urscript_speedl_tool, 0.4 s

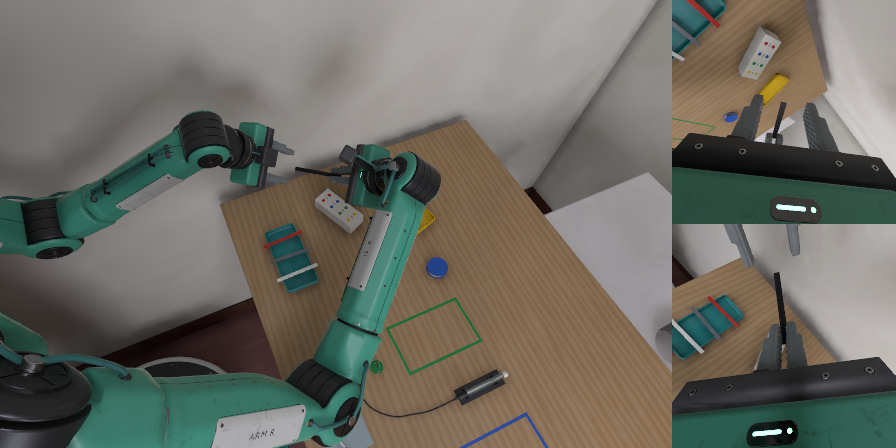R 3 687 526, -59 63 51, 21 -50 84, 7. L -103 681 546, 52 77 36, 18 -51 84, 48. Camera 919, 0 86 51, 100 0 0

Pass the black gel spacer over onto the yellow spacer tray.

speedl(in_tool([-0.152, -0.004, -0.005, -0.17, -0.16, 0.50]), a=5) # right
rq_move(255) # right
speedl(in_tool([0.002, 0.000, -0.113, 0.00, 0.01, 0.00]), a=5) # left
rq_move(116) # left
